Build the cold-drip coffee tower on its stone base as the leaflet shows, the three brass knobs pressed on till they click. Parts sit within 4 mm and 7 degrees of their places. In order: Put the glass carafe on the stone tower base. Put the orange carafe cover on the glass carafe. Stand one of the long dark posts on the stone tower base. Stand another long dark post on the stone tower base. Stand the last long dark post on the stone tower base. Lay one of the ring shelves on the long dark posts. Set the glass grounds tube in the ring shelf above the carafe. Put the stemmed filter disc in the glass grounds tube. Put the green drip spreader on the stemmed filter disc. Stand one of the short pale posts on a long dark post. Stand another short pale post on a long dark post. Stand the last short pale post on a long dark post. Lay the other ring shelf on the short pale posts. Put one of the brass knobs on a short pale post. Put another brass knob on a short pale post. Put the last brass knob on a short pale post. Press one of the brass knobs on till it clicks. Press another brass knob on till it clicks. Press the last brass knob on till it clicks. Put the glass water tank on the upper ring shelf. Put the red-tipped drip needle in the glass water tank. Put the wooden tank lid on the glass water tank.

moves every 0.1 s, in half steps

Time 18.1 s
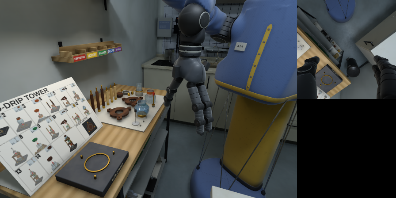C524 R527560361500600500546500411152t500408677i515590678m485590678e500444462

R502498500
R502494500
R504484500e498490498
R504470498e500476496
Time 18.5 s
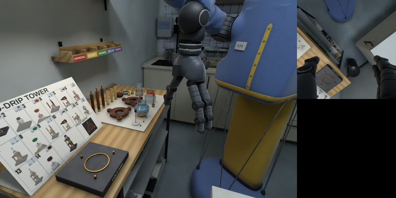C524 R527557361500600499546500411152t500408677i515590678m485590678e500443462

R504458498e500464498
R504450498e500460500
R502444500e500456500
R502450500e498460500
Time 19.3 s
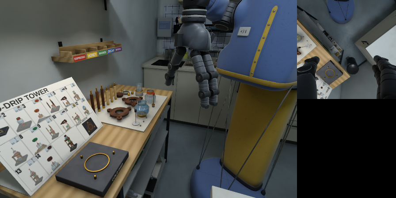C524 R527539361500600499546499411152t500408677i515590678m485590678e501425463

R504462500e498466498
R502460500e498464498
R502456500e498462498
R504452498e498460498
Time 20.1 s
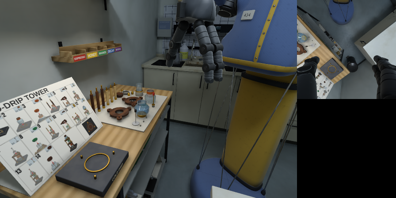C524 R527522361500600500546500411152t500408677i515590678m485590678e500408462

hold
hold
hold
hold
hold
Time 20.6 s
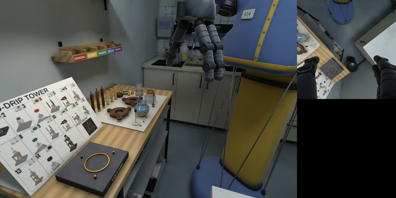C524 R527522361500600500546500411152t500408677i515590678m485590678e500407462

B500503498
B499513491
B498527481
B498540472
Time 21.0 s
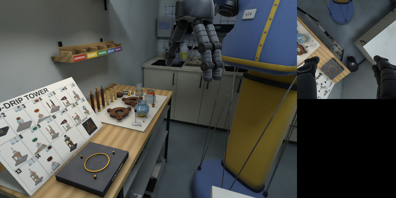C524 R526522361500600499544499410152t500408677i515590678m485590678e503407461

B498551465
B498559460
B498563456
B498562456
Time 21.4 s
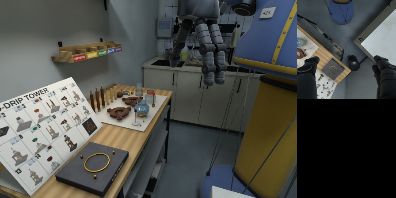C524 R527522354500600500534500406152t500408677i515590678m485590678e514407458

B497558460
B497551465
B498541472
B499527481
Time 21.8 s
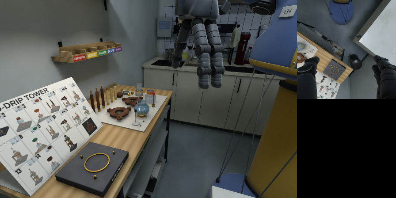C524 R525522351500600500524500403152t500408677i515590678m485590678e524407456

B499513492
hold
hold
hold
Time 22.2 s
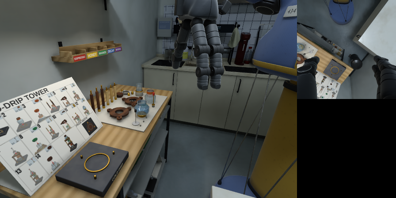C524 R525522350500600500522500402152t500408677i515590678m485590678e525407455

hold
hold
hold
R502498498
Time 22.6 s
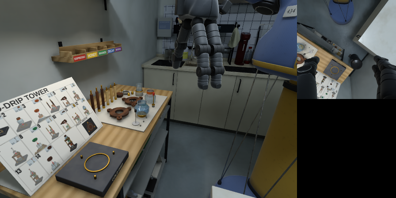C524 R525522350500600500522500402152t500408677i515590678m485590678e525407455

hold
hold
hold
R498508530t500507500i500493500m500493500e505480520
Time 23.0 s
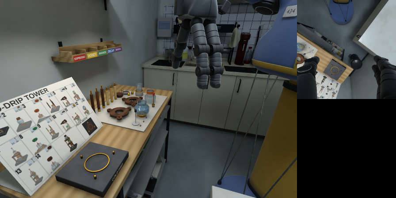C524 R525522350500600499522499402152t500408677i515590678m485590678e525407455

R494520562t500512500i500488500m500488500e503476550
R491526590t500511500i500489500m500489500e494492576
R488532599t500509499i500490499m500490499e485514587
R484532603t500507499i500489499m500489499e485520591
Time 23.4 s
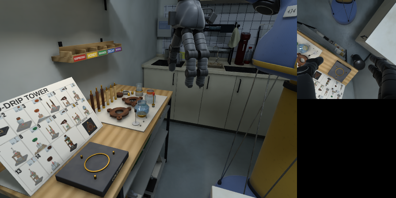C524 R523527364500600499522500402136t500420677i515578679m485578679e525404469

R486534601t500506500i500489500m500489500e489522589
R488532597t500506500i500488500m500488500e493522590
R490532598t500507500i500487500m500487500e495524590
R488532599t500508500i500488500m500488500e497528592
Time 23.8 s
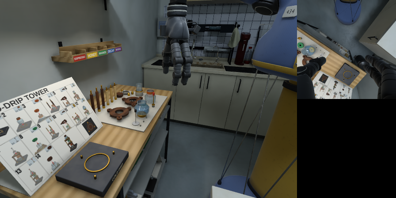C524 R520535388500600499522499402111t500429677i515562678m485562678e523408489

R488532601t500508500i500488500m500488500e496540598
R486534601t500508500i500489500m500489500
R486532599t500509500i500495500m500495500
R488532599502498500500t500510500i500495500m500495500
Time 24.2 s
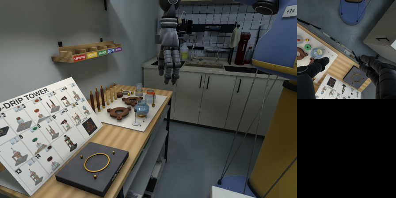C524 R516543410500600499522499402088t500439677i515550678m485550678e524415510

R488532599t500510500e517526587
R488532599t500509500e521524587
R486530599i500492500m500492500e525526588
R488532599t500502500i500499500m500499500e529526592
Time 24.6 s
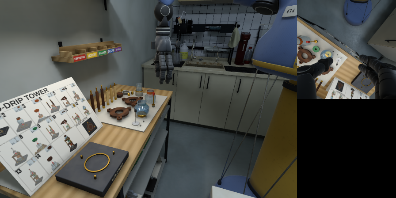C524 R513550431500600499523500403074t500450677i515546678m485546678e529420529

R488534599t500507499i500495499m500495499e531530588
R488532599t500501500i500503500m500503500e533530584
R486532599e537532586
R486530599e541530585
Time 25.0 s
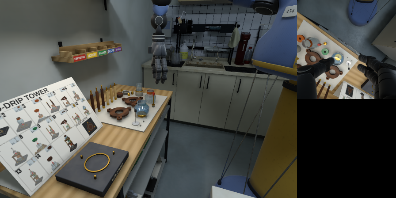C524 R510558453500600499523499403070t500453677i515545678m485545678e536426547

R488532599t500499500e543538585
R488532599e545548585
R488532599e547544579
R486532599e551554579
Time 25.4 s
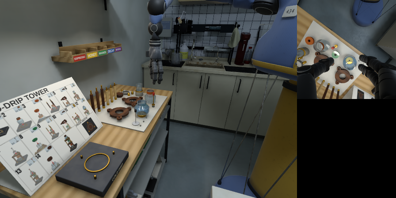C524 R508565475500600499523499403072t500452677i515546678m485546678e546434565

R486530599e554562577
R488532601502500500500
R486532599
R488534597
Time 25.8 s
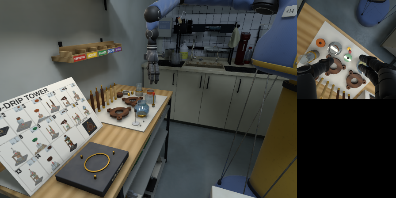C524 R504572496500600500523499403072t500452677i515546678m485546678e557444579

R489538591
R492546566e532548534
R496552536e513542517
R499546512
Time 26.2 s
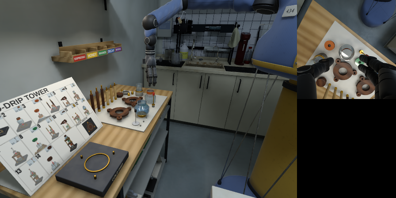C524 R502582511501600500523500403072t500452677i515546678m485546678e564452586

R500532500
R504516496
hold
hold
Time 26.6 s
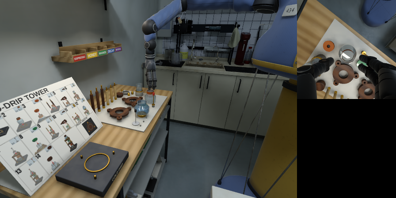C524 R502587511500600500523500403072t500452677i515546678m485546678e563454586

hold
hold
hold
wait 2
R504494496
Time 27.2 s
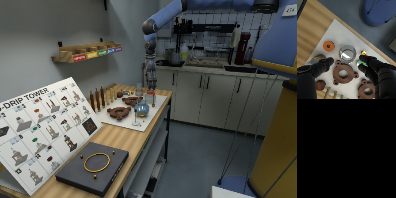C524 R502587511500600500523500403072t500452677i515546678m485546678e563454586

hold
R502494496
hold
hold
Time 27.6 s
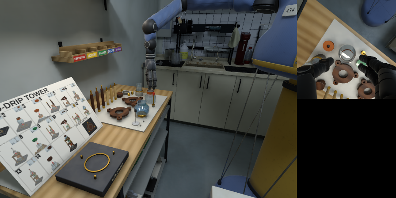C524 R502587511500600500523500403072t500452677i515546678m485546678e563454586

R504508498t500505500i500495500m500495500
R506520496e500522502
R506532496t500505500i500495500m500495500e498532500
R504538498t500505500i500495500m500495500e496534498
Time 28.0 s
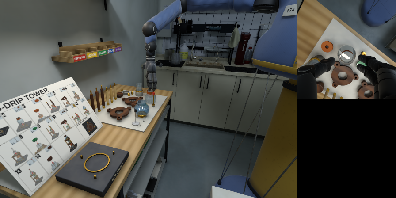C524 R503591510500600500523500403064t500456677i515542678m485542678e563457586

R504538498500498502500t500505500i500495500m500495500e496526498
R502532498t500505500i500495500m500495500
R504518498t500505500i500495500m500495500
Rt500505500i500495500m500495500
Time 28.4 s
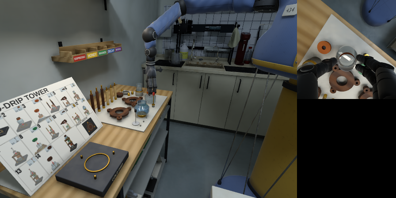C524 R503598510500600500524500403054t500461677i515538678m485538678e562461585

Rt500505500i500495500m500495500
Rt500505500i500495500m500495500
Rt500505500i500495500m500495500
Rt500500499i500499500m500495500
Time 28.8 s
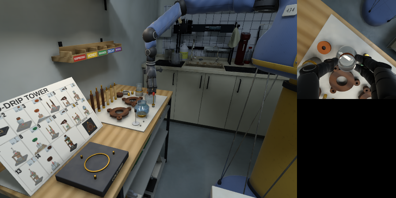C524 R503598510499600500524500403043t500466677i515532678m485531678e562461585

Rt500504499i500497499m500497499
R502498498t500512497i500491498m500492498
Rt500520494i500486496m500488496
Rt500521493i500485496m500486496
Ri500484496m500485496
Rt500520494
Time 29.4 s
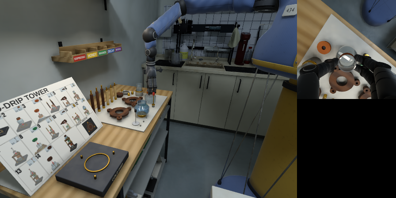C524 R503598510499600500524500403040t500468676i515531678m485530678e562461585

hold
R502488498
R502472498
R500454498
R500438496
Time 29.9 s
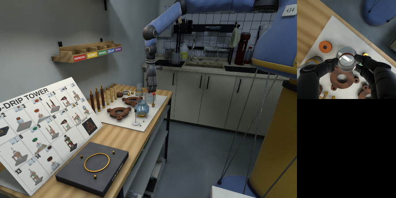C524 R503594510499600500524500403040t500468676i515531678m485530678e563460586

R500436494
R497444490
R499464490
hold
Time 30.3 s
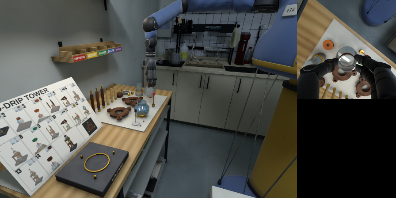C524 R502584509499600500524500403040t500468676i515531678m485530678e564457587

hold
hold
hold
hold
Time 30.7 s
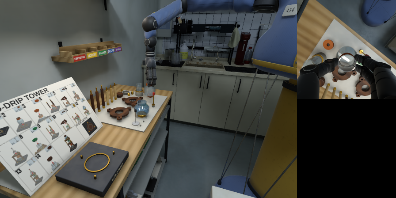C524 R502583509499600500524500403040t500468676i515531678m485530678e564456587

R500464494e498484496
R497432484
R490418457
R484428433502500500500
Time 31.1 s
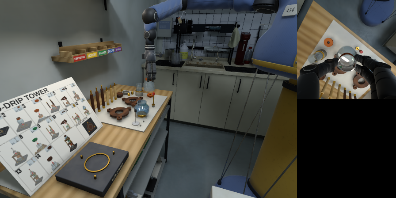C524 R500571504499600500524500403040t500468676i515531678m485530678e563452586

R473454408
R468482394502500502500e426482428
R468500390e425488419
R470504392502500502500e427494416
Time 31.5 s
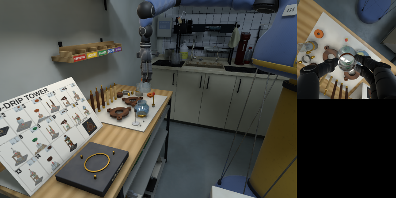C524 R494568485498600501524502403040t500468676i515531678m485530678e548448571

R472506392500500504500e431502412
R470504392500500504500e437502414
R470504392500500504500e439504408
R470506392e443508409
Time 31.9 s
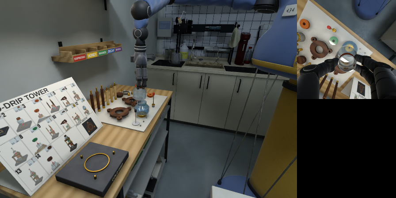C524 R486570460496600502524503403040t500468676i515531678m485530678e534447551

R468504390500500504500e447510407
R468504390e452508403
R470506392500500504500
R470506392
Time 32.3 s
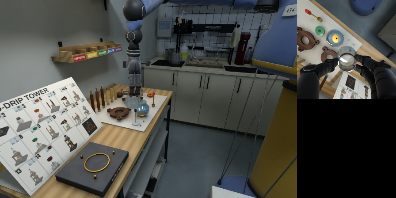C524 R479572437495600503523504403040t500468676i515531678m485530678e523448530

R470504392500500504500
R470504392e468512398
R470506392500500504500e472510394
R470506392502500504500e476512392
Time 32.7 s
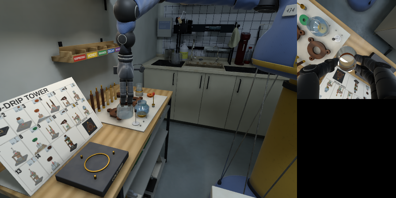C524 R472574418494600503523504403040t500468676i515531678m485530678e516450508

R470504390e480516391
R470504390500500504500e486514393
R470506392500500506500
R470506394
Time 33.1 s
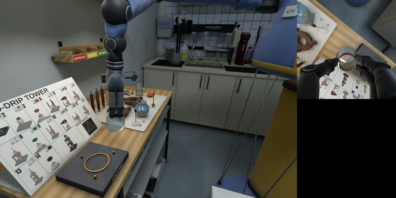C524 R464576392492600504523506403040t500468676i515531678m485530678e512453485

R468504392500498504500
R470506390500498504500
R470506392500500506500e511518376
R472510398
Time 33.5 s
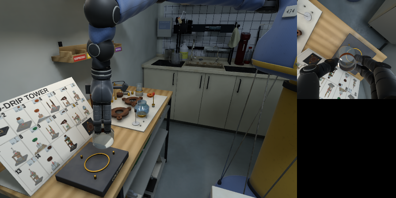C524 R458578372490599504524506403040t500468676i515531678m485530678e513456460

R478526423500500504500
R489544453
R495544482
R500534498
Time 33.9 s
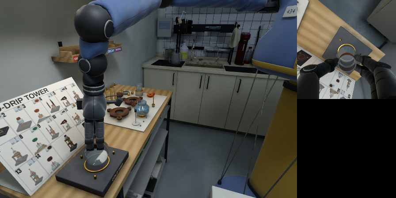C524 R454586361489599504523507403040t500468676i515531678m485530678e515463446

R502516500
hold
R504496498
hold
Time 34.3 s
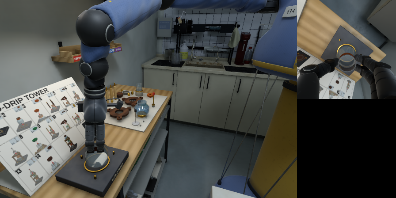C524 R454588361489599504523507403040t500468676i515531678m485530678e515465445

hold
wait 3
R504496500
R504496502
hold
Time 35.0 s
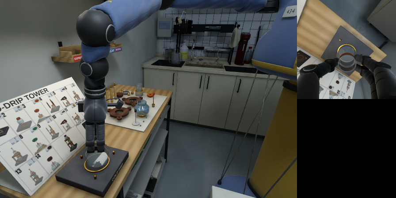C524 R454588361489599504523507403040t500468676i515531678m485530678e515465446

hold
hold
R500508500502500500500
R498516500
R502514498
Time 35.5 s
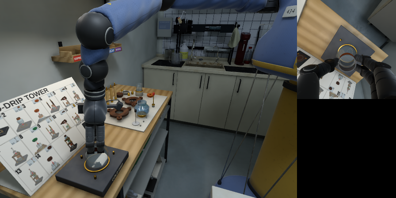C524 R454590362489599505523507403040t500468676i515531678m485530678e516466445

R504506498
R500502502498500494500
R492502506497500488500
R488502505495500486500
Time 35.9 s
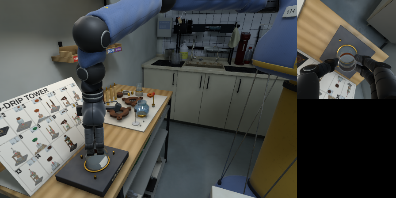C524 R453592362493600503524505403040t500469676i515531678m485530678e516468444

R488502505495500486500
Rt500518495i500483495m500484495
R500502502
hold
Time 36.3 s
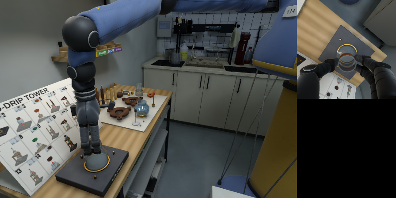C524 R451592362500600501524501403040t500469676i515531678m485530678e516470442

hold
R504496500
R504492500
R502492500
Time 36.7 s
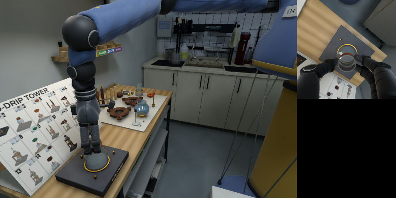C524 R451591363500600501524501403040t500468676i515531678m485530678e516470442

hold
R502494498
R502496498
R502502498
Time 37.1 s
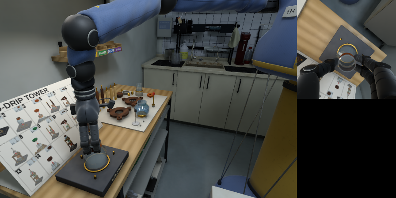C524 R451591363500600501524501403040t500468676i515531678m485530678e516469442

R502508498
hold
hold
hold
R502496500
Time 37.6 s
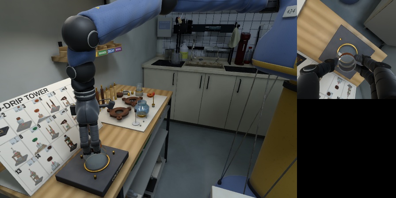C524 R451592362499600501524501403040t500468676i515531678m485530678e517470441

R502490500
hold
hold
R504494500
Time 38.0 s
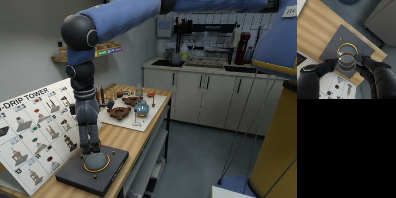C524 R450591363500600501524501403040t500468677i515530678m485530678e516470442

R502496500
R502502498
R502508498
R504506498
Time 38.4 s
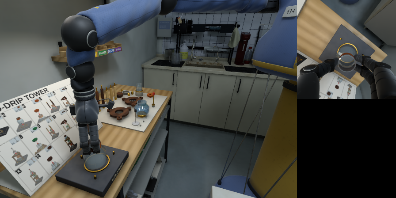C524 R450591363500600501524501403040t500468677i515530678m485530678e517470442

R504504500
hold
hold
R502496500
R502490500
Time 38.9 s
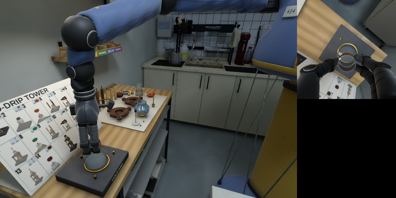C524 R450591363499600501524501403040t500468677i515530678m485530677e517470441

R504482500
R504476498
hold
R504490498
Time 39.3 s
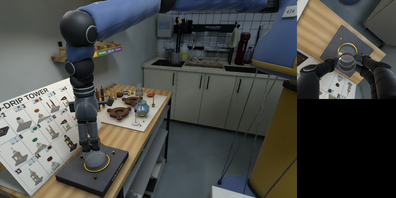C524 R450589363499600501524501403040t500468677i515530678m485530678e516468442

hold
hold
hold
hold
R508498498502500506500
